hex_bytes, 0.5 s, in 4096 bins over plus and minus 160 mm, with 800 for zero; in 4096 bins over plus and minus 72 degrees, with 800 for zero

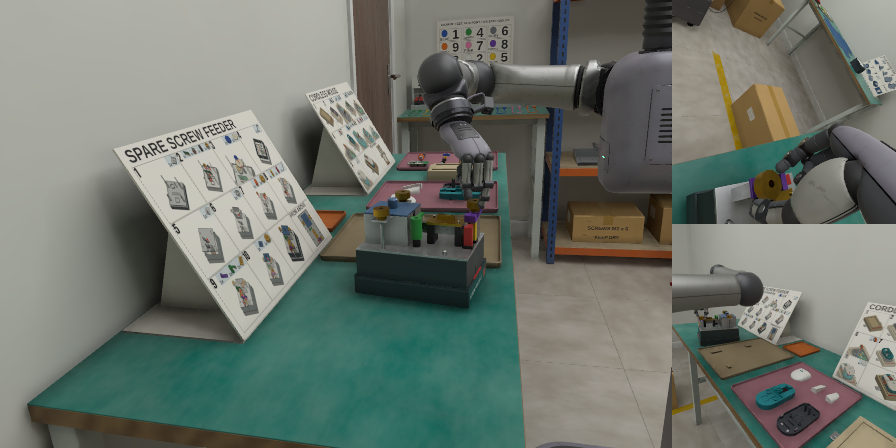R 197 228 812, 0 100 1, 24 1 -97, 19, tips 13 17 105, 12 61 105, 6 37 61, -8 34 55. Base. Camera 369, -2 30 95, 100 6 0

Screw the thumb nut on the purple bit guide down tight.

7FF8098357F1800489C488008008008008008008007FC80E800802810800800800
